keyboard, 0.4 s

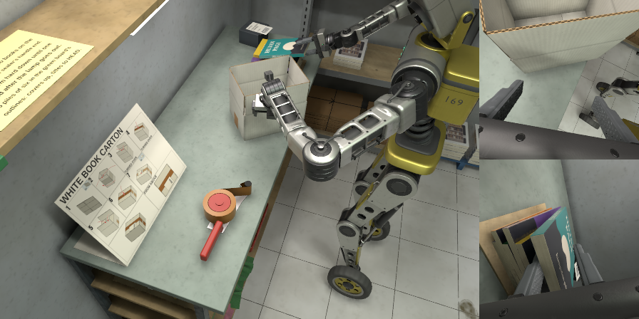R 266 930 1469, -85 43 32, -40 -91 15, 41. L 109 884 991, 5 87 50, 99 0 -11, 101. Base. Camera 1082, 0 75 66, 100 0 0

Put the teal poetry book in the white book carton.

R> d4 r18 s2 x41
